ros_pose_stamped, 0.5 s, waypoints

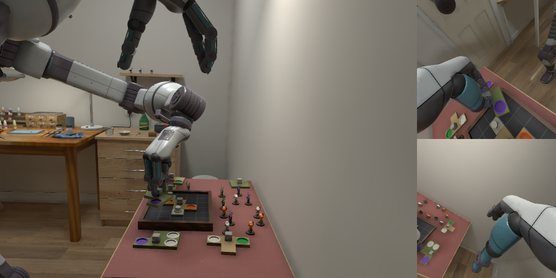R 653 -233 1213, 0 0 -100, 100 0 0, 119, tips 21 -14 152, 30 130 154, 6 130 155. L 606 -6 893, -1 1 -100, 39 92 0, 3, tips 21 -42 153, 24 -76 155, 9 -54 87. Base. Camera 726 -764 1181, 1 98 -19, 100 -1 3
right_pose: {position: {x: 0.6530, y: -0.2333, z: 1.2134}, orientation: {x: -0.707, y: -0.707, z: -0.001, w: 0.001}}
right_gripper: {position: 0.1190}
right_thumb: {thumb_x: 0.0213, thumb_y: -0.0136, thumb_z: 0.1519}
right_index: {index_x: 0.0300, index_y: 0.1296, index_z: 0.1536}
right_middle: {middle_x: 0.0057, middle_y: 0.1303, middle_z: 0.1545}
left_pose: {position: {x: 0.6060, y: -0.0065, z: 0.8933}, orientation: {x: -0.200, y: -0.980, z: -0.002, w: 0.007}}
left_gripper: {position: 0.0030}
left_thumb: {thumb_x: 0.0213, thumb_y: -0.0417, thumb_z: 0.1534}
left_index: {index_x: 0.0241, index_y: -0.0758, index_z: 0.1548}
left_middle: {middle_x: 0.0089, middle_y: -0.0542, middle_z: 0.0870}
base: {forward: 0.0000, left: 0.0000, turn_left: 0.000}

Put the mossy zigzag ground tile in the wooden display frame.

right_pose: {position: {x: 0.6530, y: -0.2337, z: 1.2142}, orientation: {x: -0.707, y: -0.707, z: 0.000, w: 0.000}}
left_pose: {position: {x: 0.6042, y: 0.0665, z: 0.8637}, orientation: {x: 0.018, y: -1.000, z: 0.003, w: 0.006}}
left_gripper: {position: 0.0000}
left_thumb: {thumb_x: 0.0217, thumb_y: -0.0451, thumb_z: 0.1526}
left_index: {index_x: 0.0245, index_y: -0.0724, index_z: 0.1539}
left_middle: {middle_x: 0.0088, middle_y: -0.0542, middle_z: 0.0869}
base: {forward: 0.0002, left: 0.0004, turn_left: 0.000}
